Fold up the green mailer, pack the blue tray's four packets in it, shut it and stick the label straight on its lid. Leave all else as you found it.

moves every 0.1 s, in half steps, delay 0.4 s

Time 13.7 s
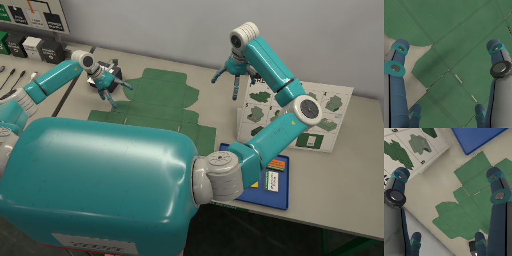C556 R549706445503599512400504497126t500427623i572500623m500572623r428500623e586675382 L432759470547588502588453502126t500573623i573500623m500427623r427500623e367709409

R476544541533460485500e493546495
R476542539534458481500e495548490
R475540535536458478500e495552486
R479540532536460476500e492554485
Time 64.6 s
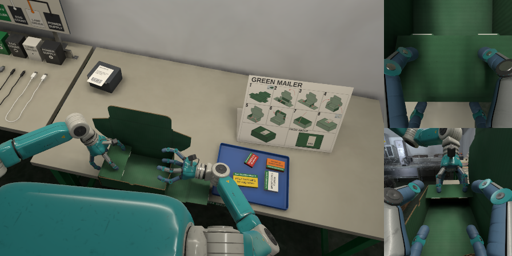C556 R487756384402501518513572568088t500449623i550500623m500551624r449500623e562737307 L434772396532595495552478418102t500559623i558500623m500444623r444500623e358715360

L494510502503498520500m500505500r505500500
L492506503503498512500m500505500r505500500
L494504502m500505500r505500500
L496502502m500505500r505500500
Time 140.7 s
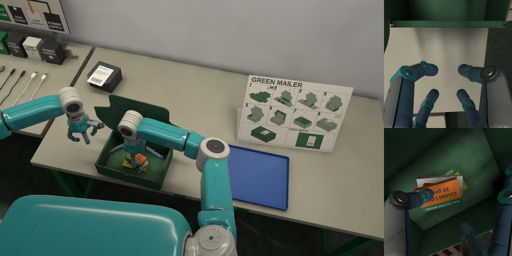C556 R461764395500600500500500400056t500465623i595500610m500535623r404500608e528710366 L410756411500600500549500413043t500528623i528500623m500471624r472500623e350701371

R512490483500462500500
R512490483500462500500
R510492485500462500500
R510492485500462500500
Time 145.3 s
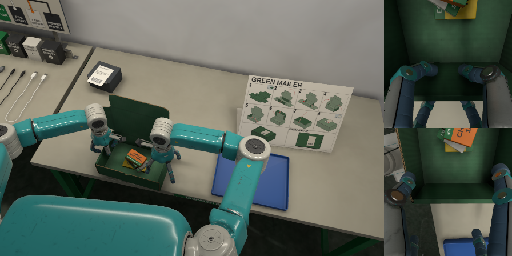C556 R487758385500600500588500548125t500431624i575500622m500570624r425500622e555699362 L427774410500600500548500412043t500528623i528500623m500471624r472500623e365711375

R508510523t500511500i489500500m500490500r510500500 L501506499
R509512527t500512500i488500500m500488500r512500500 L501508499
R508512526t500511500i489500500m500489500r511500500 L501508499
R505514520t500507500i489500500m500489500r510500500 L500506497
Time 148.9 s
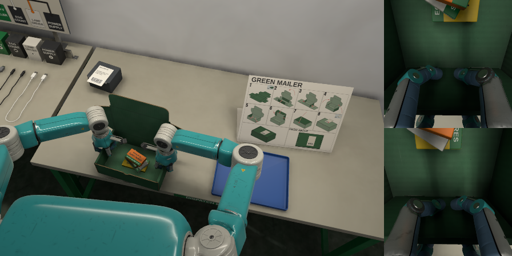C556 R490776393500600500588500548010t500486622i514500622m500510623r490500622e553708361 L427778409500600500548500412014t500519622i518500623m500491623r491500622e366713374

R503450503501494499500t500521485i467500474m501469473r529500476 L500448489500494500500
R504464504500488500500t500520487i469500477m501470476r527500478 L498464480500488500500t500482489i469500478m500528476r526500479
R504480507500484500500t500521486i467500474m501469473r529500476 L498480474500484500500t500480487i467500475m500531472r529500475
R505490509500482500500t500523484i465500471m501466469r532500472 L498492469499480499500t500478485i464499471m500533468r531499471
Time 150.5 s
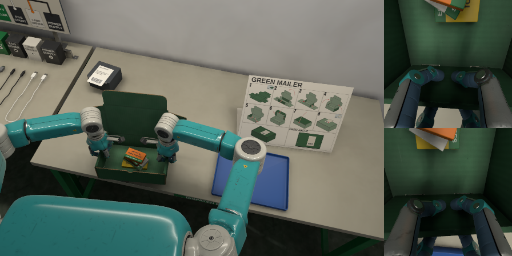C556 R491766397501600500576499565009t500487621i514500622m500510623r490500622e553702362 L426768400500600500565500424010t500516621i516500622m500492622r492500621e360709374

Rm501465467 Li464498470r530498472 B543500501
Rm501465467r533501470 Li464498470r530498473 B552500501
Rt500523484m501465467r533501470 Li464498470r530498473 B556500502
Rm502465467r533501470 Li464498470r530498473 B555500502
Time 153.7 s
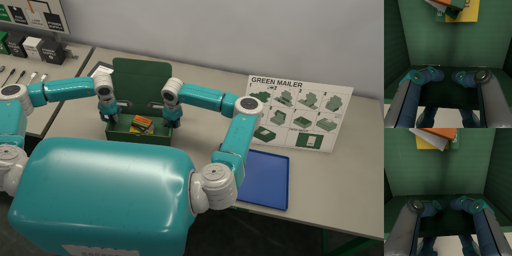C556 R494766438500600500576500565010t500487622i514500622m500510623r490500622e557702403 L429768441500600500565500424010t500516621i516500622m500492622r492500621e363709414

Rt501522485i463501467m502464466r533502471 Li463496469m499533469r530496474
Rt501522485i463501467m503464466r533502471 Li463496468m499533469r530496474
R501504498t501522485i463502467m503464465r533502471 L501504498i463496468m499533469r530496474
R499518498t501522485i463502467m503464465r533502471 L501518498i463496468m499533469r530496474
R499528498t501522485i463502467m503464465r533502471 L499528498t500480487i463496468m499533469r530496474
R499530498t501522485i463502467m503464465r533502471 L499530498i463496468m499533469r530496474
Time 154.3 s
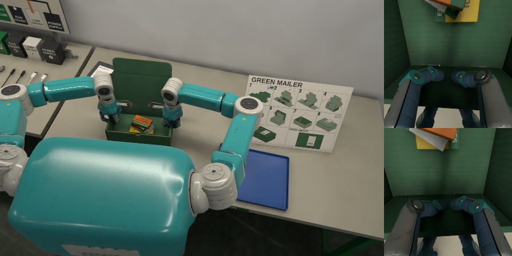C556 R494766438500600500576500565010t500487622i514500622m500510623r490500622e557702403 L429768441500600500565500424010t500516621i516500622m500492622r492500621e363709414

R501530498t501522485i463502467m503464465r533502471 L501530498i463496468m499533469r530496474
R501530498t501522485i463502467m503464465r533502471 L501530498i463496468m499533469r530495474
R501522498t501522485i463502467m503464465r533502471 L501522498i463496468m499533469r531496472
R501520496t501522485i463502467m503464465r532502471 Lt500477485i464500472r531500471
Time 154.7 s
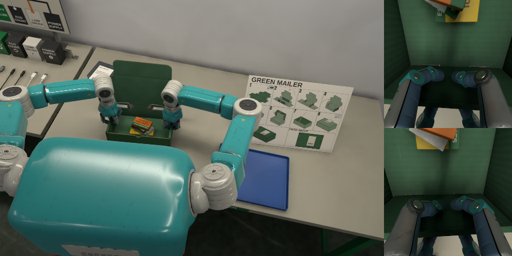C556 R494770438500600500576500565010t500487622i514500622m500510623r490500622e556704403 L429772441500600500565500424010t500516621i516500622m500492622r492500621e363711414

Rt500524482i464500469m500465467r534500469
hold
Rt500523483i465500471m500466469r532500471 Li464500471
Rt500512493i481500489m500481488r518500488 Lt500481488i468500477m500529475r527500477
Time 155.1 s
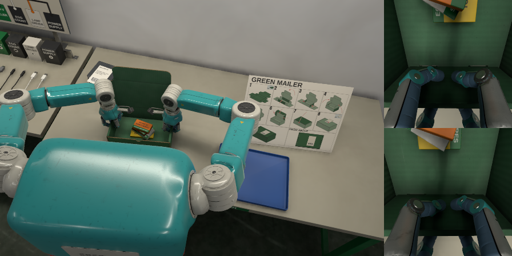C556 R494774438500600502576499565010t500487622i514500622m500510622r490500622e556706402 L429776441500600502565501424010t500516621i516500622m500492622r492500621e364714413

R501518498t500499500i500500501m500500501r500500501 Lt500494496i486500491m500509491r508500492
Rt500498500i502500500m500502500r498500500 Lt500510501i507500500m500485500r485500501
Rt500497500i503500500m500503500r497500500 Lt500514502i514500502m500478502r478500503
R501496496t500496500i504500500m500504500r496500500 L498492499498500501500t500516503i517500503m500474503r474500504
R501452498t500491501i509500500m500513500r488500500 L498450499t500509502i514500502m500483502r483500502
R503418497500506500500t500483501i516500500m500521500r481500501 L497418497500494500500t500503501i505500501m500494501r494500501
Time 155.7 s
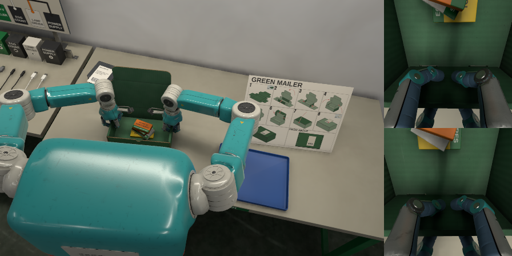C556 R494774438500600502576499565011t500485622i514500622m500511623r489500622e556707402 L429776441500600502565501424011t500516621i517500621m500492621r491500620e364714413

R507404498500514500500t500486501i513500500m500516500r485500501 L492408498500486500500
R511404499498522499500t500494500i508500500m500509500 L484410500500478500500t500499500i498500500
R515408500499532498500i502500500 L475416502498470499500r501500500
R517414498499536498500t500502500 L468422502498464501500
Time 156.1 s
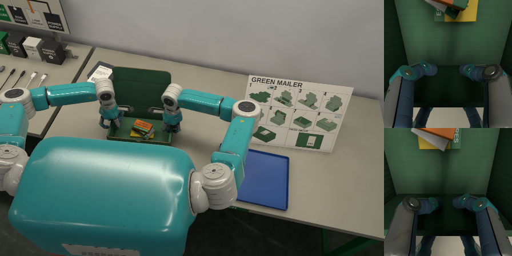C556 R494772438500600500576500565021t500480622i519500623m500516623r485500622e556705403 L429773441500600500565500424048t500531623i531500623m500469623r469500623e364712413

R519418499500538500500 L466426503499462502500
R520424503500538500500 L465428505499464502500
R521430506499536498500 L467432508498464499500
R521436508499536498500 L470440511498462499500
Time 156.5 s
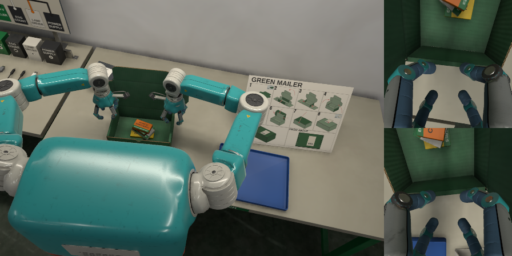C556 R497752438501600500586500552048t500469623i531500623m500531623r470500623e559695403 L426755442500600500576500435048t500531623i531500623m500469623r469500623e360703414

R522444510498538499500 L476446514499462502500
R524452512498538499500 L481450518499464502500e494462498
R523458516500536500500 L484458521499464502500e496460499
R520464520501536498500 L488464524499464502500
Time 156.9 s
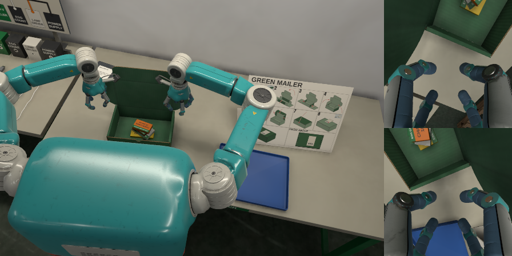C556 R501736438501600499597499526047t500470623i531500623m500531623r470500623e562686402 L419740443499600499591500458048t500531623i531500623m500469623r469500623e355695413

R519472522499538498500 L494470523500464500500
R515478522498538499500 L501474527500464500500
R510486523500536500500 L503482528499462502500
R506492524501536498500 L507488527499462502500
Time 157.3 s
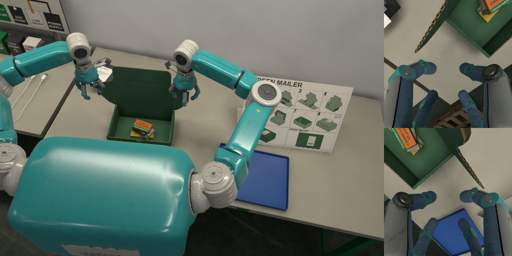C556 R506726441501600498600499498047t500470623i531500623m500531623r470500623e564680400 L414729447499600498599501485048t500531623i531500623m500469623r469500623e353687413

R502498525501538498500 L509492527500464500500
R498504524499536498500 L512498526500464500500
R494508523498536499500 L515502522500464500500
R491514520500536500500 L516508519500464500500
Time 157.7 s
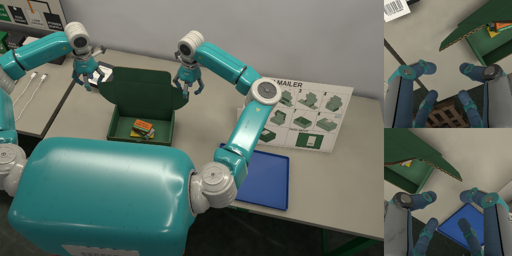C556 R509721446500600497596499471047t500470623i531500623m500531623r470500623e563678401 L414725453499600497599502513048t500531623i531500623m500469623r469500623e356684415

R489518518501538498500 L514512516499464502500
R490528514501534498500 L512522511499466502500
R492540508500530500500 L511536507500470500500
R495552503500520500500 L505550503500480500500
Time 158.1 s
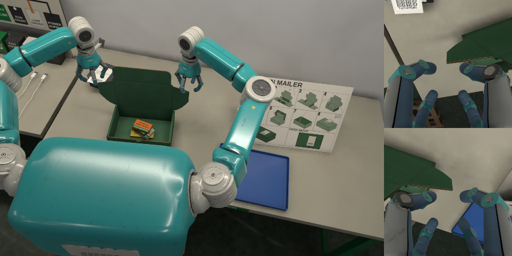C556 R509722452500600496584497445047t500470623i531500623m500531623r470500623e559678403 L416724459499600496592502539048t500531623i531500623m500469623r469500623e362684417

R496560499500508500500 L502560501
R499548498 L501548498
R499520498
R499502498502500501500 L499500498
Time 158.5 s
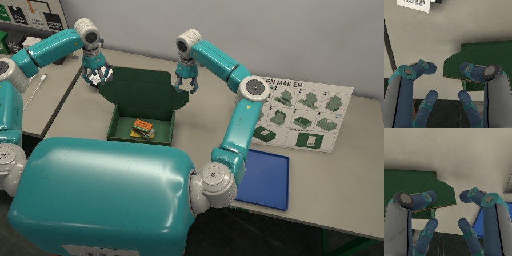C556 R507729456500600496567497426047t500470623i531500623m500531623r470500623e555681405 L419730462500600495579503561048t500531623i531500623m500469623r469500623e366686418

L499496498
R501496498
hold
hold
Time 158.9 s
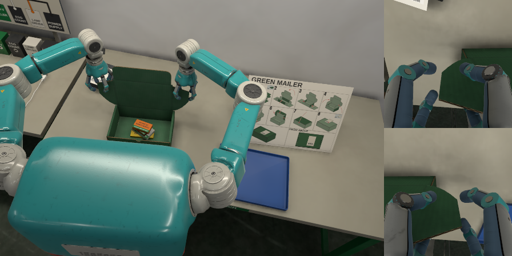C556 R507739456500600495564496423047t500470623i531500623m500531623r470500623e555686405 L419740463500600495577503564048t500531623i531500623m500469623r469500623e366691418

R502494499 L501496498
hold
hold
Rr501500500 Lt500499500i499500500m500501500r501500500
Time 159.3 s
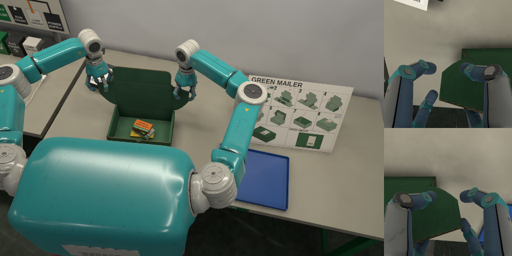C556 R507739456500600496564497423047t500470623i531500623m500531623r470500623e556686405 L419740463500600495577503564048t500531623i531500623m500469623r469500623e366691418

Rt500504500i496500500m500496500r505500500 Lt500494500i494500500m500506500r506500500
L501496498
Rt500504500m500496500r505500500 Lt500494500i494500500m500506500r506500500
R501496498t500504500i496500500m500496500r505500500 Lt500494500i494500500m500506500r506500500
Rt500504500i496500500m500496500r505500500 Lt500494500i494500500m500506500r506500500
Rt500504500m500496500r505500500 Lt500494500i494500500m500506500r506500500
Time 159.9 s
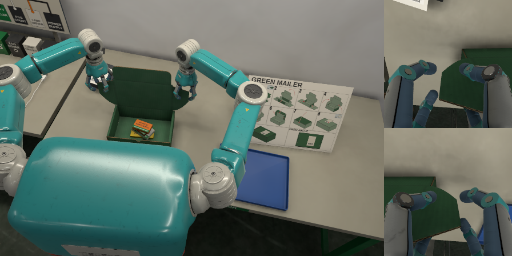C556 R507738456500600496564497423046t500470623i530500623m500530623r471500623e556686405 L419740463500600495577503564045t500529623i529500623m500470623r470500623e366691418

Rt500504500i496500500m500496500r505500500 Lt500494500i494500500m500506500r506500500
Rt500504500i496500500m500496500r505500500 Lt500494500i494500500m500506500r506500500
Rt500504500i496500500m500496500r505500500 Lt500494500i494500500m500506500r506500500
Rt500504500i496500500m500496500r505500500 Lt500494499i494500499m500506499r507500499
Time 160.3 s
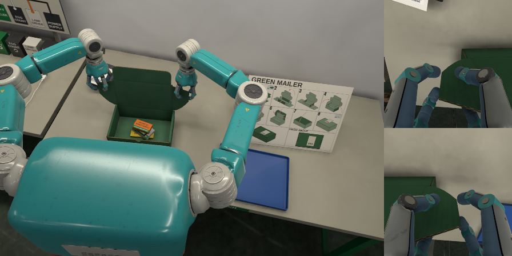C556 R507738456500600496564497423036t500476623i526500623m500525623r477500623e556686405 L419739463500600495577503564030t500521623i522500624m500477624r477500624e366691418

Rt500504500i496500500m500495500r506500499 Lt500495499i494500499m500507499r507500499
Rt500504500i496500500r506500499 Lt500496500i495500500m500506500r507500500
Rt500504500i496500500m500495500r505500500 Lt500494497i490500495m500510495r511500495
Rt500504500i496500500m500495500r505500500 Lt500487491i480500486m500520486r521500486
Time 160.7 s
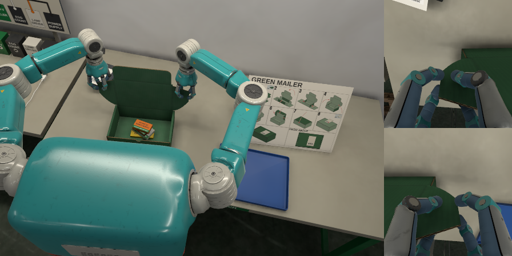C556 R507738456500600496564497423027t500481623i521500623m500521623r482500623e556686405 L419739463500600495577503564017t500514623i516500624m500483624r483500624e366691418

Rt500504500i496500500m500495500r499500500 Li482500487r519500486
Rt500504500i496500500m500495500 Lt500490494i486500491m500514491r514500490
Rt500504500i496500500m500495500 Lt500489493i484500489m500516489r517500488
Ri495500500r499500500 Lt500486490i479500485m500521485r521500484
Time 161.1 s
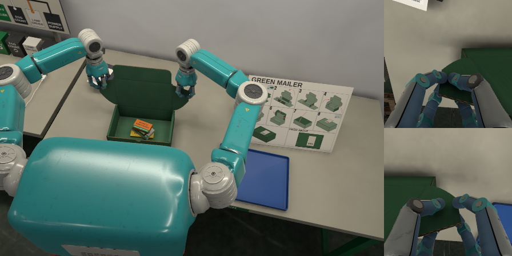C556 R507738456500600496564497423017t500485623i517500623m500516623r487500623e556686405 L419739463500600495577503564006t500509623i510500623m500490623r489500624e366691418

Rt500501499i499500499m500498499r503500499 Lt500484489i478500484m500522484r523500483
Rt500510494i486500491m500484490r517500491 Li477500483m500523483r523500482
Rt500518488i476500482m500473480r527500482 Lt500483488i476500482m500524482r524500481
Rt500519487i475500482m500473479r526500481 Li476500481m500524481
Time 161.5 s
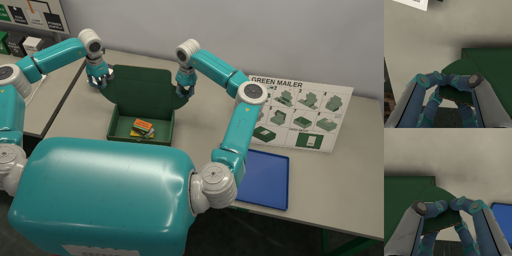C556 R507738456500600496564497423007t500490623i512500623m500511624r487500623e556686405 L419740463500600495577503564002t500507621i508500621m500492621r492500621e366691418

Rt500518487i476500482 Lt500483487i475500480m500525480r525500480
R499496498 Lt500482487r526500479
Rt500517488i477500483 Li474500479m500526479
Lt500482486i473500478m500527478r527500478
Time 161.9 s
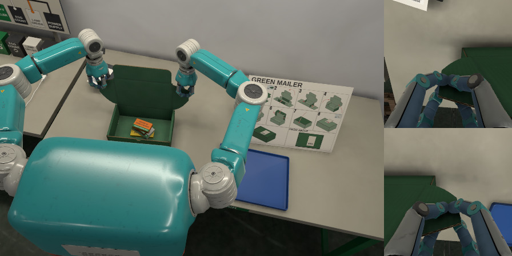C556 R507738456500600496564497423002t500493622i508500621m500508622r492500621e556686405 L419740463500600495577503564002t500507621i508500621m500492621r492500621e366691418

R498496493500510500500 L500494494502490501500t500481485i473500477m500527477r527500477
R496496484501526498500t500517487i476500482m500474479r525500481 L500496485502474501500m500528477r528500476
R495498480502534499500 L501496480502464501500i472501476m500528476
R495498478502536499500 L504496478502462501500t500480484i471501475m500529475r529501474
R495498480502538499500 L506496479504464501500
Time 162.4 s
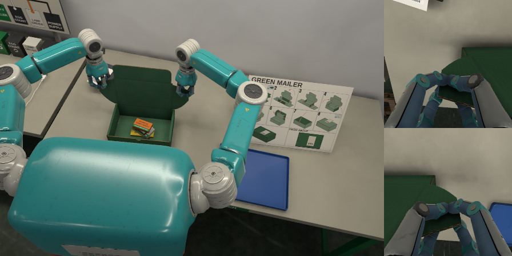C556 R507738456500600496564497423001t500493621i508500621m500508622r492500621e556686405 L419740463499600495577503564001t500507621i508500621m500492621r492500621e366691418

R492498481501538498500t500518487i475500481m501472478r526500480 L506496479502462501500
R491496481500538500500i474500480m501472477r527500479 L505496481501462498500
R490496483500538500500t500519486 L507496481500462500500
R488496482501538498500m501472477 L509496482502462501500
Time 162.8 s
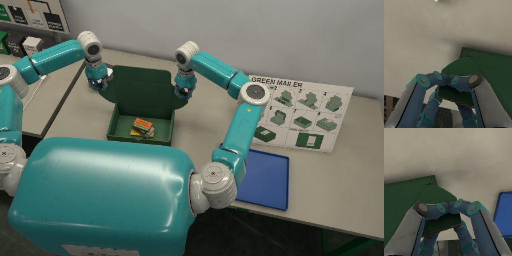C556 R506738453500600497546497411001t500493621i508500621m500508622r492500621e558686404 L419740460499600497560503580001t500506620i508500621m500492621r492500621e363691417

R488496484501538498500m501472477 L510496484502462501500
R487496486500538500500 L510496484500462500500
R487496486500538500500 L510496484500462500500
R487496486501538498500 L512496485500462500500
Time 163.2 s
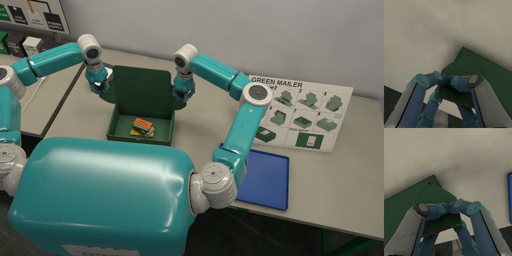C556 R505738449500600498519498402001t500493621i508500621m500508622r492500621e559686403 L420739456500600497536503593001t500506620i508500621m500492621r492500621e362692417

R485496488499538498500 L512496485500462500500
R484498490498538499500 L512496487499462502500
R486498492500538500500t500518487i475500480m501473477r526500479 L513496489499462502500
R486496492501538498500m501473477 L515496490502462501500
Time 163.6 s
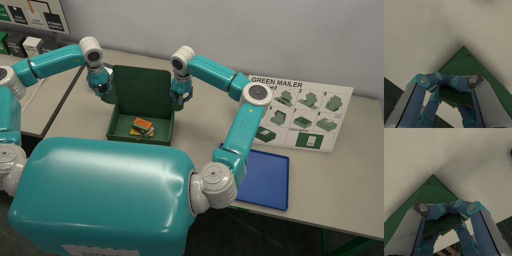C556 R502738447500600498491498400001t500493621i508500621m500508622r492500621e559686403 L422739453500600498509502600001t500506620i508500621m500492621r492500621e361692416

R484496492501538498500m501473477 L515496490502462501500
R484496492501538498500m501472477 L513496491499462502500
R483498493501538498500m501472477 L514496493499462502500
R485498496499538498500m501472477 L516498494500462500500
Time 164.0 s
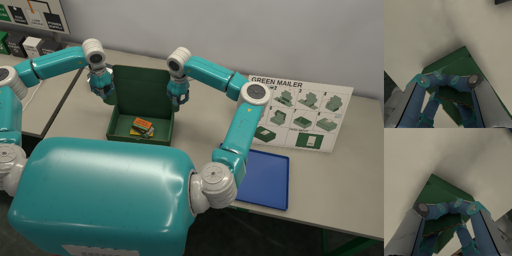C556 R499738445499600497463497407001t500493621i508500621m500508622r492500621e558686404 L425739450500600497481503598001t500506620i508500621m500492621r492500621e363692417

R484498498499538498500m501472477 L516496494502462501500
R484496498501538498500m502472477 L516496496501460502500
R486496498501538498500m502473477 L516496496499460502500
R485498500500538500500m502473477 L515496498499462502500
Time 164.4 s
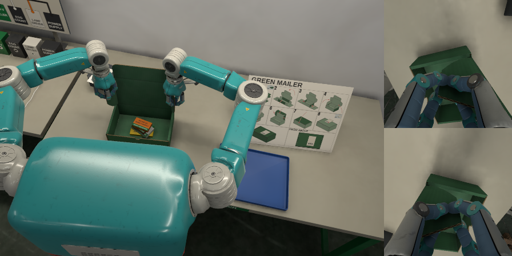C556 R495738444500600498439498421001t500493621i508500621m500507622r492500621e555685405 L429739449500600497454502589001t500506620i508500621m500492621r492500621e365693418

R485498502501540498500t501518487m502473478 L515496500501462502500
R485496502501540498500t501518487m502473478 L514496502501462502500
R487496503501540498500m502473477 L514496502502460501500
R491496502499530498500m502473477 L508496500500470500500
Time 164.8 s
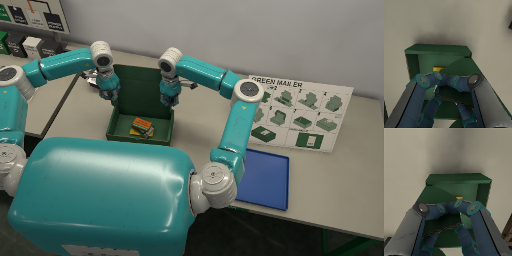C556 R491738444500600497418498443001t500493621i508500621m500507622r492500621e552685406 L433739448500600497429502570001t500506620i508500621m500492621r491500621e369693419

Rt501518487m502473477r527499478 L502496499499486502500i471500474m500529474r530500473
R502498499t501518487m502473477r527499478
Rt501518487m502473477r527499478
Rt501517488i476499482m502474479r526499480
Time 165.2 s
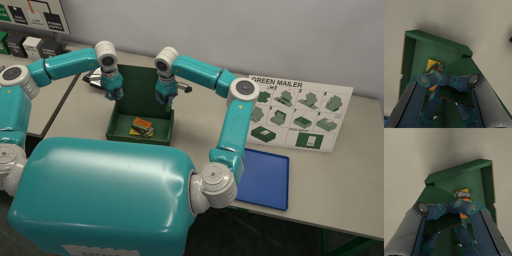C556 R488738445499600498406499465001t500493621i508500621m500507622r492500621e549685407 L436739449500600498414501551001t500506620i508500621m500492621r491500621e371693419

R507494498500492500500t500509495i487500493m501486492r514500492 L490494497500506500500t500485488i475500479m500525479r525500478
R514490495500478500500t500499500i500500501m500500501r500500501 L485490496500520500500t500502497i495500493m500505493r506500493
R519486492500470500500t500498500i502500500m500502500r498500500 L483486495502532501500t500519502i518500501m500482501r483500501
R517484492502466501500t500497499i503500499m500503499r497500499 L483484495502536501500t500524503i525500503m500475503r476500502
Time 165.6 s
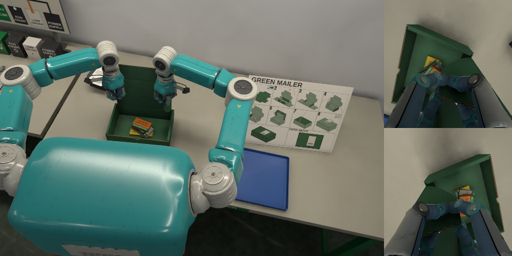C556 R487738445500600497405499470001t500493621i508500621m500507622r492500621e548685407 L437739449500600497411501546001t500506620i508500621m500492621r491500621e372693419

R514480493504464501500t500497499i503500499m500503499r497500499 L485478496502534499500t500525504i528500504m500472504r472500503
R515472498506466502500t500490500i510500500m500511500r490500500 L486474498505534497500t500514501m500484502r484500502
R515468498508466500500t500480501i521500501m500519501r480500501 L485468500509534498500t500507500i507500500m500494500r494500500
R515466498510466501500t500476501i531500500m500524501r477500501 L484468500511534499500t500501500i500500501
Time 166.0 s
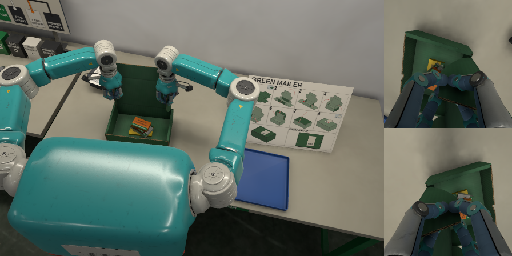C556 R489737445500600497410499457004t500491622i510500622m500509623r490500622e550684407 L434738448500600498419501558007t500511619i510500619m500490619r490500620e370692419

R514468495510466501500t500483501i530500499 L484468498511534499500t500499500i498500500m500501500r501500500
R515468498508468500500i514500500r490500501 L486468498509534498500t500498500i498500500
R504462499506476500500i499500501 L490478483505522495500
R486450498 L500496454499506489500
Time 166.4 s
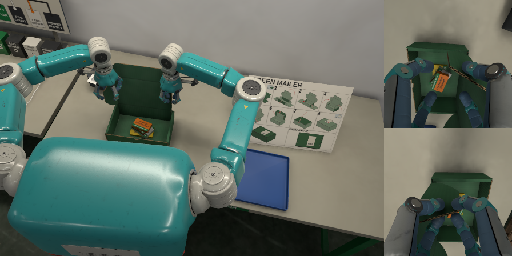C556 R493732444500600501424501436023t500481622i519500622m500518622r481500622e554682405 L431733449501600501436499577055t500535623i536500623m500466623r466500623e366690418

R469438498498504499500i494500501 L510522432494494484500
R459426500494512500500 L519546426490488477500
R455422507494516500500i498500500 L526568432489486472500
R448426517494518498500 L528580441489486472500
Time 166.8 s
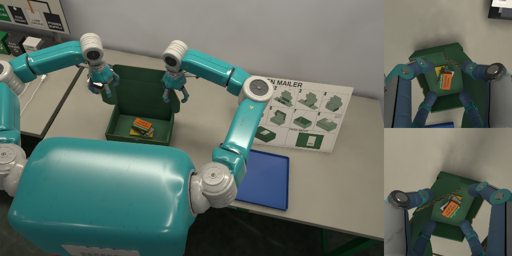C556 R495725444499600507440505420058t500464623i543500622m500536623r464500623e558678403 L429728448504600507455495589054t500534623i534500623m500467623r467500623e361687416

R442444532492518498500 L528584447488488474500
R440464548492518498500 L530584450488488474500
R444486556494516498500 L531582452490488475500
R451500553496514501500 L531576454492488475500
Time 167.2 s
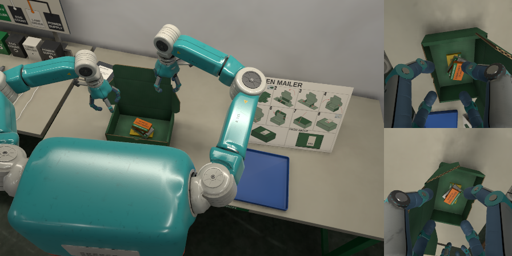C556 R486709445499600504434502425058t500464623i537500623m500536623r464500623e544668406 L433739432522598502448510585053t500534623i533500623m500467623r467500623e353700412

R470504536 L521552466494492482500
R488500515500504500500 L508520484496496493500
hold
hold
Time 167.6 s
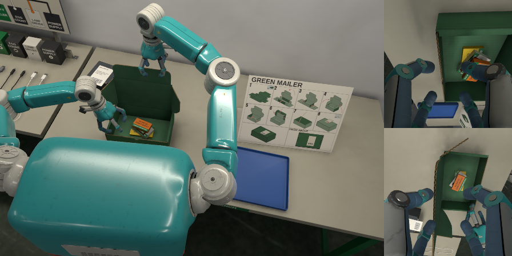C556 R475703454500600499426499433058t500464623i537500623m500536623r464500623e527666408 L439756422538593497444525579053t500534623i533500623m500467623r467500623e350713407

hold
hold
R501514498500502500500t500504500i495500500m500495500r505500500 L504516501502502501500t500495500i495500500m500505500r504500500
R500532500500506500500t500511500i488500500m500489500r512500500 L509532504502504501500t500491500i491500500m500508500r508500500
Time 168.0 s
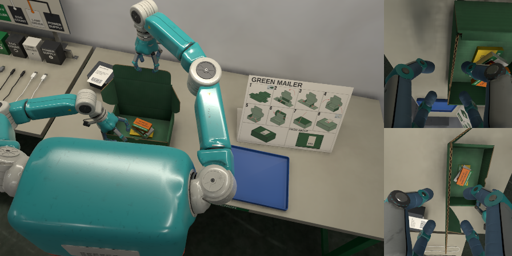C556 R471704459500600497423498436058t500464623i537500623m500536623r464500623e517666408 L442762418545589496443532576053t500534623i533500623m500467623r467500623e349719404

R499540502502506501500t500511500i488500500m500489500r512500500 L513540507500506500500t500493498i489500497m500511497r511500497
R499536502502506501500t500503500i497500500m500497500r503500499 L511536507501506498500t500498500i498500500m500502500r502500500
R500520500t500507497i488500496m500488496r513500495 L505522503500504500500t500496501i496500501m500504501r503500501
R499506498t500503500i497500500m500497500r504500500 Lt500498501
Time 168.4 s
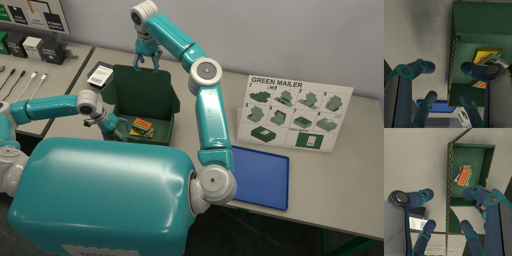C556 R471706459500600497423498437055t500466623i535500623m500534623r466500623e518667408 L443765418545589496444532577049t500531623i531500623m500469623r468500623e349720404

Rt500506498i490500497m500491497r510500497 Lt500496501r503500501
Rt500514494i480500490m500480490r520500490 Lt500490496i486500494m500514494r514500494
Rt500502501i498500501m500498501r502500501 Lt500496500i495500500m500505500r504500500
Rt500499503i502500504m500503504r498500504 Lt500496500i496500500m500504500r504500500
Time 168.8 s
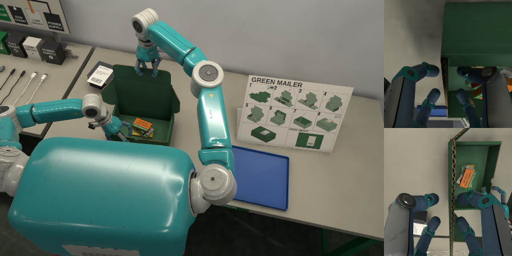C556 R471713460499600498420498440034t500476622i524500622m500524622r477500621e520671409 L445772420545589494447532578037t500525623i525500623m500475623r474500623e352724403

Rt500496504i511500506m500511506r489500506 Lt500499501i500500502m500500502
Rt500501502 Lt500496501i497500501m500503501r503500501
Rt500504501 Lt500496500i496500500m500504500
Rt500505500 Lt500496500i495500500m500505500r504500500
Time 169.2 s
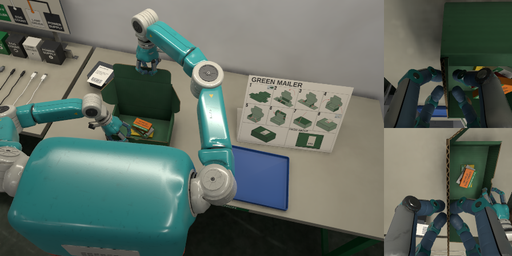C556 R471713460499600498420498439016t500484620i513500619m500513619r488500619e520671409 L445772420545589494447532578022t500518622i517500622m500483622r482500621e352724403

Rt500506500 Lt500495500i495500500m500505500r505500500
Rt500506500 Lt500495500i495500500m500505500r505500500
Rt500505500 Lt500496500i500500499m500500499r505500500
Rt500507496i488500495m500489496r511500496 Lt500499500i497500499m500502499r501500500
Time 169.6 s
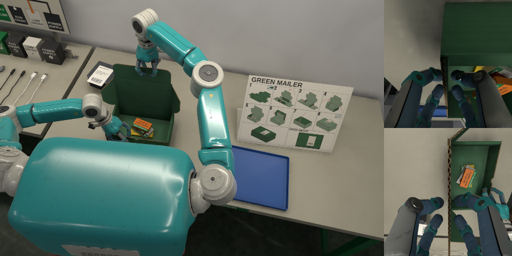C556 R471713460499600498420498439025t500483624i522500623m500522623r480500623e520671409 L445772420545589494447532578016t500515623i515500623m500485623r484500623e352724403

Rt500514490i475500487m500476488r524500487 Lt500495497i490500495m500510495r508500496
Rt500500501i496500500m500496500r504500500 Lt500491494i483500491m500517491r514500491
Rt500494503i507500503m500506503r498500503 Li485500491m500514492r512500492
Rr496500505 Lt500490494i485500491m500514492r513500492
